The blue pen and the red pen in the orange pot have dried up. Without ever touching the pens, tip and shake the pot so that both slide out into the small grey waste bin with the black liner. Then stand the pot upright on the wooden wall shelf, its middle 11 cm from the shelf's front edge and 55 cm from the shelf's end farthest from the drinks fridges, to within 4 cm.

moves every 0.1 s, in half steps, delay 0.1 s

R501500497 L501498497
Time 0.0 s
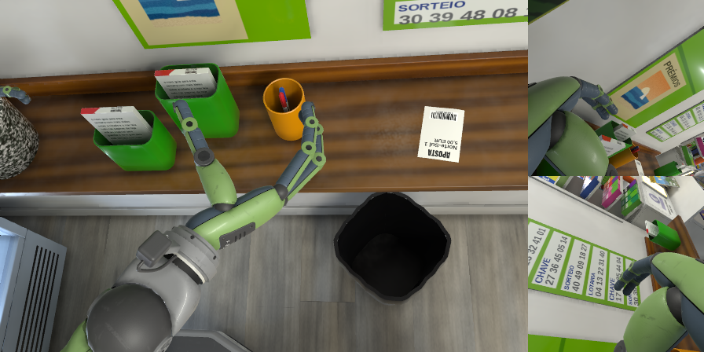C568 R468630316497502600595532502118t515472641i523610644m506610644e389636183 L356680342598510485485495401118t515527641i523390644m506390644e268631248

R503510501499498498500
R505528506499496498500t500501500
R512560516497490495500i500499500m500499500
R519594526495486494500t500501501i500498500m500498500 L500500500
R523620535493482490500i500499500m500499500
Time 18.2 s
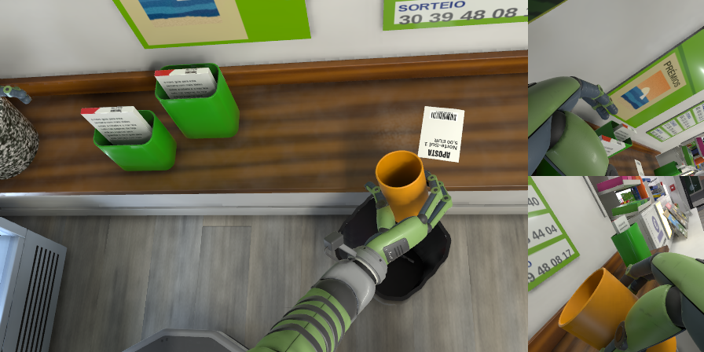C568 R514724329507542590598482501082t514489644i523585644m505587644e457633228 L357680342598510485485495401118t515527641i523390644m506390644e268631248

R471484631528498522500
R471502631528498522500
R476528618525498519500
R482548597521500517500
R489560565t501509502
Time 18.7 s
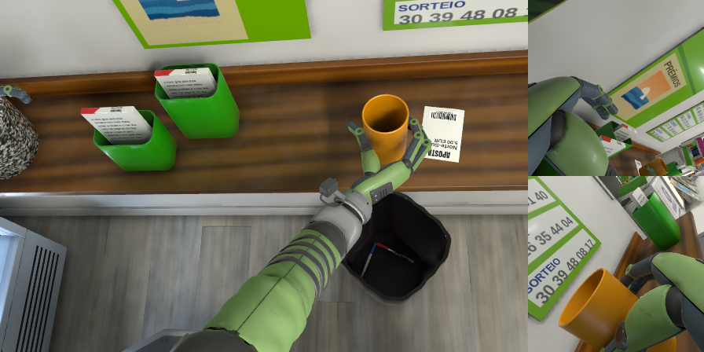C568 R508722355500525597600497500082t514489644i523585644m505587644e460637246 L357680342598510485485495401118t515527641i523390644m506390644e268631248

R493562537507500506500
R495550513
R497536504
R499520498
hold
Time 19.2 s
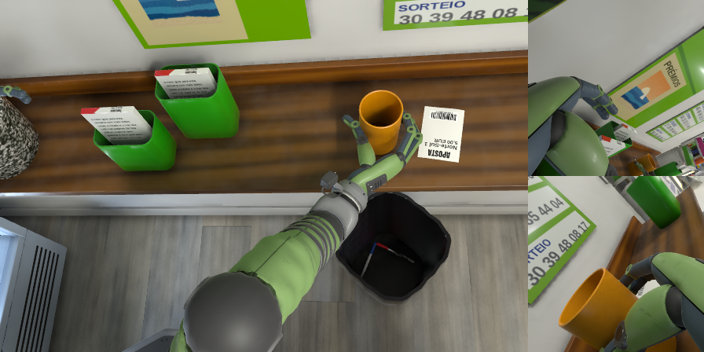C568 R507733362499521598600500501082t515489644i523585644m505587644e463644261 L357680342598510485485495401118t515527641i523390644m506390644e268631248

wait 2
Rt500505502i500496500m500497500
Rt499500500i499500500m499500500
Rt500498502i500501500m500501500
Rt500499501i500502500m500502500
Rt500501500i500502500m500502500
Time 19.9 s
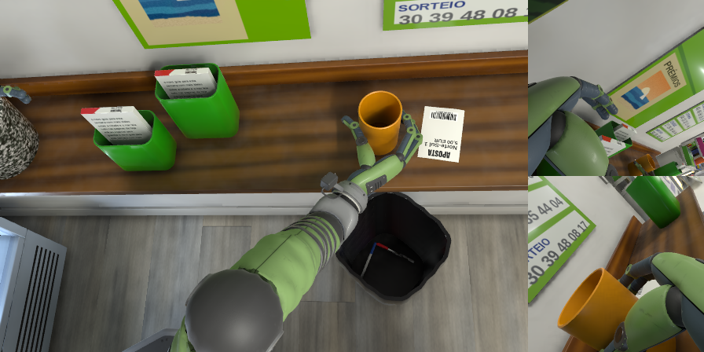C568 R507733362499521598600500501085t515487644i523586644m505588644e463645262 L356680342598510485485495401118t515527641i523390644m506390644e268631248

Rt500493498i500509500m500509500
Rt500493498i500512499m500510499
Rt500493498m501508499
Rt500497499
Rt500502500i499501500
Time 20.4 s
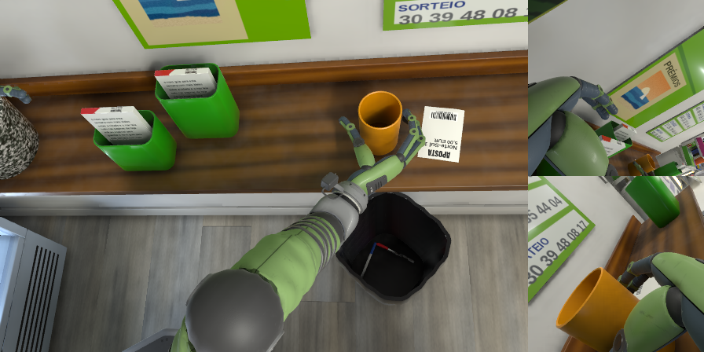C568 R507734362499521598600500501102t515481643i524598643m506598644e463645262 L357680342598510485485495401118t515527641i523390644m506390644e268631248

hold
hold
R498496492t500496499i500504500m500504500
R499494478t500495500i500505500m500505500
R499488452i500505500m500505500
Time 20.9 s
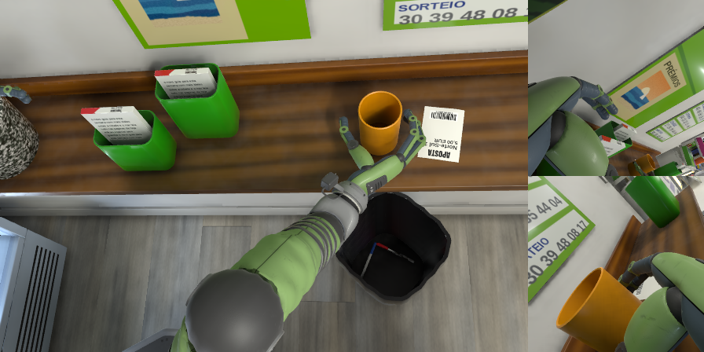C568 R507734362499521598600500501103t515482643i523600643m506600644e463645262 L357680342598510485485495401118t515527641i523390644m506390644e268631248

R499482423t501493498i500508500m500508500
R499472399
R497464386
R497456386
R499448394
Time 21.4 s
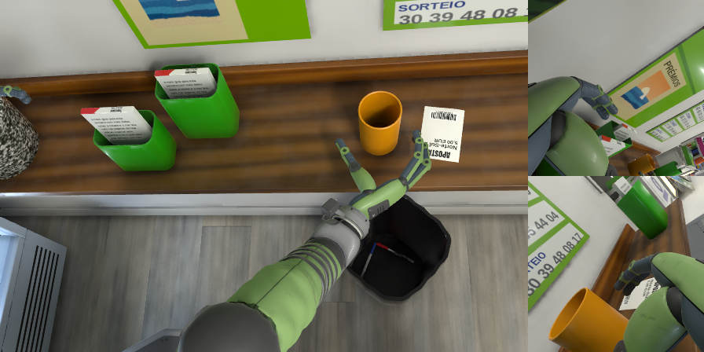C568 R507730348500521598600500500118t516473641i523610644m506610644e463640251 L357680342598510484485495401118t515527641i523390644m506390644e268631248

R499448412
R499456436
R498472459
hold
hold
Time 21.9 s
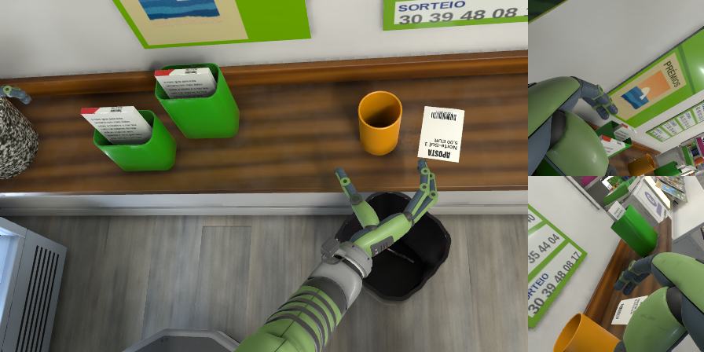C568 R507721331500521598600500500118t516472641i523610644m506610644e458633232 L356680342598510485485495401118t515527641i523390644m506390644e268631248

R498496496
hold
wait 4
R498496496
hold
hold
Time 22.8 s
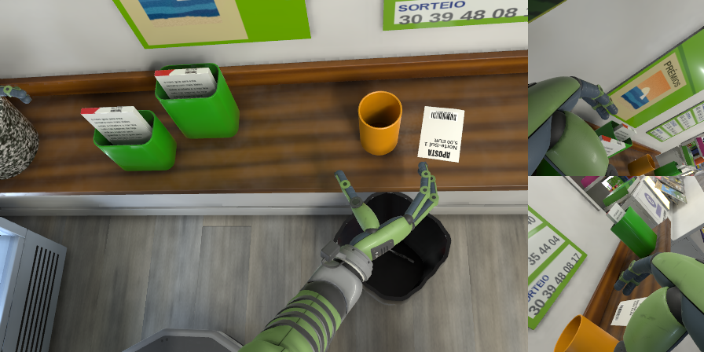C568 R507721330499521598600500501118t516472641i523610644m506610644e458633230 L357680342598510485485495401118t515527641i523390644m506390644e268631248

hold
hold
hold
hold
hold
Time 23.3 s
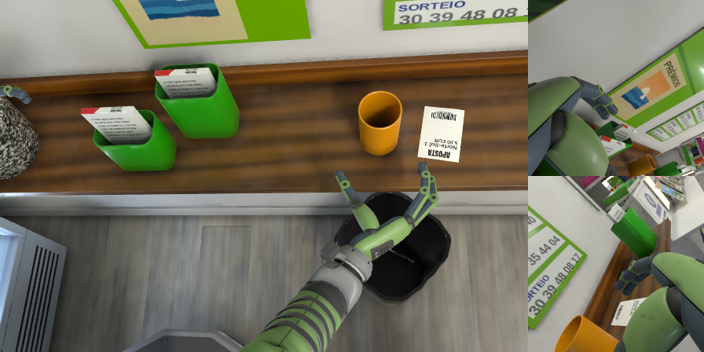C568 R507721330499521598600500501118t516472641i523610644m506610644e458633230 L357680342598510485485495401118t515527641i523390644m506390644e268631248

hold
hold
hold
hold
hold
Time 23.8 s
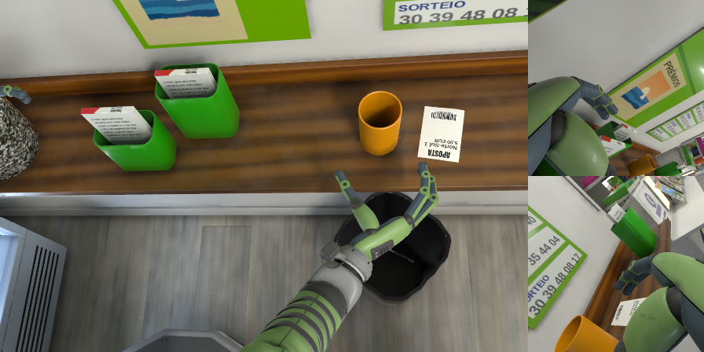C568 R507721330499521598600500501118t516472641i523610644m506610644e458633230 L357680342598510485485495401118t515527641i523390644m506390644e268631248

done
